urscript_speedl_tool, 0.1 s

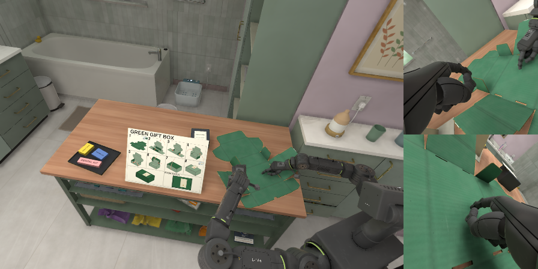R 498 1073 784, -12 99 3, -95 -13 27, 0, tips 27 65 80, 24 94 102, 5 34 54, -8 31 50, -19 32 46. L 263 897 637, 17 96 23, -14 26 -96, 0, tips 27 -65 79, 24 -92 102, 5 -34 54, -8 -32 49, -18 -31 46. Base. Camera 1074, 5 70 71, 100 -8 0

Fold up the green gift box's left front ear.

speedl(in_tool([0.016, -0.028, -0.111, 0.00, 0.00, 0.00]), a=5) # right
rq_move(255) # right
set_thumb([0.000, 0.000, 0.000]) # right
set_index([0.000, -0.012, -0.008]) # right
set_middle([0.000, 0.000, 0.000]) # right
set_ring([0.000, 0.000, 0.000]) # right
set_little([0.000, 0.000, 0.000]) # right
speedl(in_tool([0.021, 0.180, 0.018, -0.23, -0.16, 0.27]), a=5) # left
rq_move(255) # left
set_thumb([0.000, 0.000, 0.000]) # left
set_index([0.000, 0.000, 0.000]) # left
set_middle([0.000, 0.000, 0.000]) # left
set_ring([0.000, 0.000, 0.000]) # left
set_little([0.000, 0.000, 0.000]) # left
set_base([0.000, 0.000, 0.00])
